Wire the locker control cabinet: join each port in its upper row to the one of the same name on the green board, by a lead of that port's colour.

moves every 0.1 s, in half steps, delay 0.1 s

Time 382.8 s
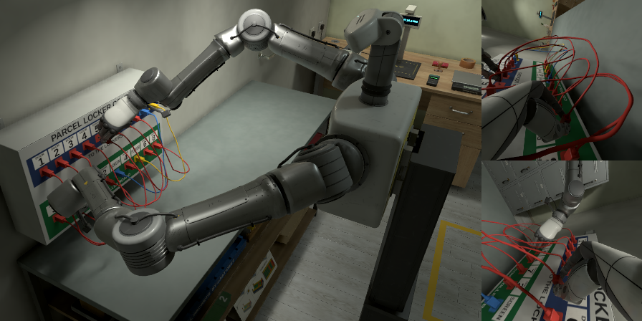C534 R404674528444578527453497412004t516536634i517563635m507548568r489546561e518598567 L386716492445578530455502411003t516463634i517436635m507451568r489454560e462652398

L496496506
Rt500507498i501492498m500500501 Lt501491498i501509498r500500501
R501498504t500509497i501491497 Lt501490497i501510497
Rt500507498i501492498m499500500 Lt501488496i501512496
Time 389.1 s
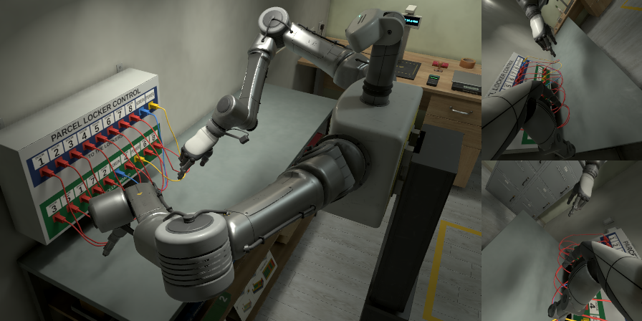C534 R470697522474593525431500428054t511503634i516599635m507547580r489543571e535604596 L430697444464593507482501402054t511497634i516401635m507453580r489457572e492613353

done
